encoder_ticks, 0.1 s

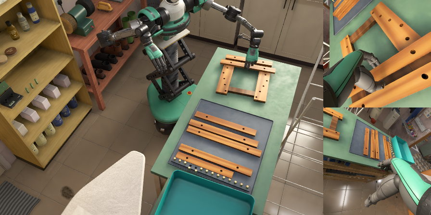R joints 106 110 -67 130 -85 82 -158, 346 -398 271, 0 0 -100, 100 0 0, 96, tips 15 -12 123, 21 106 124, 4 106 125, -13 107 122, -28 104 102. L joints 66 36 -51 76 74 -81 -32, 579 189 42, -11 20 -97, -49 84 23, 45, tips 15 -17 124, 24 -77 125, 7 -77 125, -10 -41 63, -21 -39 56. Torso joints 263. Base. Camera 1381 -1187 1449, -51 38 -77, 66 75 -6
3255,3296,1283,3525,1081,2985,246,96,15,-12,123,21,106,124,4,106,125,-13,107,122,-28,104,102,2799,2461,1465,2907,2890,1123,1687,45,15,-17,124,24,-77,125,7,-77,125,-10,-41,63,-21,-39,56,263,0,0,2048

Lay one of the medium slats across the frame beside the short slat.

3255,3296,1283,3525,1081,2985,246,96,15,-12,123,21,106,124,4,106,125,-13,107,122,-28,104,102,2798,2463,1467,2908,2891,1123,1685,45,15,-17,125,23,-76,125,7,-76,125,-10,-41,65,-21,-39,58,263,0,0,2048
